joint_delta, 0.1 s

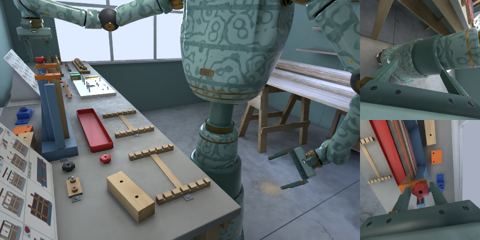R joints 51 49 -11 51 87 -131 -45, 460 -606 1104, 0 0 -100, 93 -36 0, 49. L joints 1 46 -111 58 -112 -61 37, -7 276 739, 30 -72 -62, -45 -68 58, 110. Torso joints 498. Base. Camera 814 428 1258, -72 -58 -39, -64 77 4

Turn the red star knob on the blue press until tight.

R499503495504504503231500 B500500500
